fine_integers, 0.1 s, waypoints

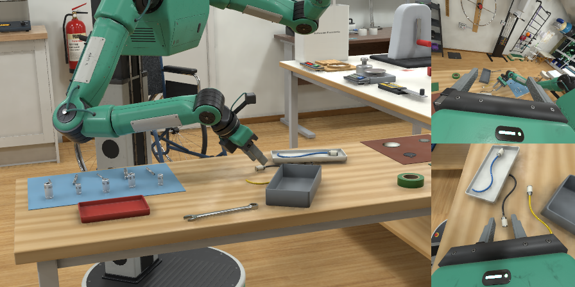R 478 -350 36, 41 53 -75, 78 -62 -1, 36. L 572 20 514, -1 -98 -21, -97 -5 25, 110. Camera 1033 -1977 540, -37 89 -26, 93 37 -4
47795,-34993,3611,-24089,-11539,-9137,3603,57209,2015,51428,14819,-11537,9296,11000

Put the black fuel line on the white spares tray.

48176,-34506,2307,-24076,-11566,-9147,3603,57152,2052,51462,14809,-11542,9313,11000
